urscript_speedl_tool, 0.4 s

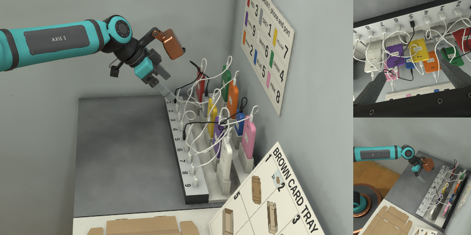R 1 730 1244, 68 73 9, -14 0 99, 110. Base. Camera 976, 2 56 83, 100 -3 0

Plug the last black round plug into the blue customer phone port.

speedl(in_tool([0.163, 0.043, -0.125, 0.02, 0.19, -0.02]), a=5)
rq_move(0)
set_base([0.000, 0.000, 0.000])
